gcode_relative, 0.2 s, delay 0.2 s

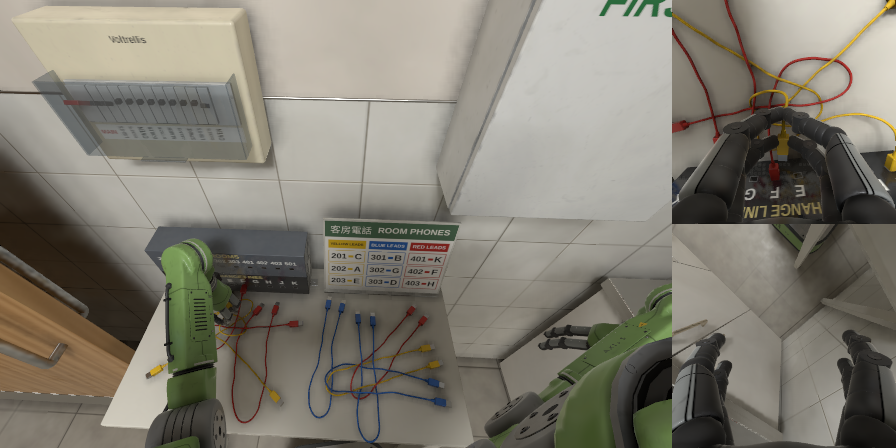R 242 -561 981, 0 0 -100, 77 64 0, 126, tips 18 -74 147, 18 74 147, -18 74 147, -18 -74 147. L 477 256 906, -1 0 -100, 29 96 0, 0, tips 19 4 147, 18 -5 148, -18 -12 146, -18 12 146. Base. Camera 110 -10 1653, 66 -7 -75, -11 -99 0

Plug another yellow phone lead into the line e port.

T2 G91 G1 X14.3 Y1.1 Z-8.7 A-0.1 B-0.1 C0.6 S0.0
